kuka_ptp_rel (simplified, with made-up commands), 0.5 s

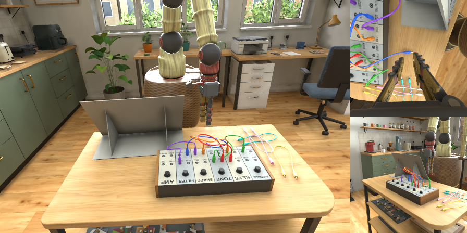R joints -19 12 28 115 -1 24 -82, 451 142 144, 1 0 -100, -98 -19 -1, 26. Torso joints 246. Base. Camera 1210 -8 576, -88 1 -48, 3 100 -4

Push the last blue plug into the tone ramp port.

PTP_REL {A1 0.09, A2 2.53, A3 1.16, A4 -2.24, A5 1.87, A6 -0.40, A7 -48.66}
